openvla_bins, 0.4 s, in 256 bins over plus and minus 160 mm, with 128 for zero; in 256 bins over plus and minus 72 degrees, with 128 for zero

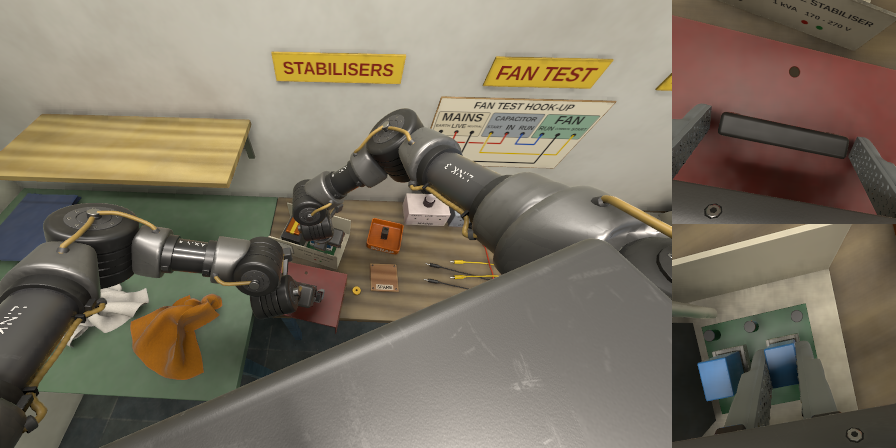R -24 54 857, 11 25 96, 95 27 -18, 19. L -97 172 708, 9 16 98, 98 18 -12, 110. Base. Head -22 57. Camera 792, 0 -55 -83

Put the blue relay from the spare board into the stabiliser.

127 124 120 128 128 128 1 128 128 128 128 128 128 255 128 128 128 128 128
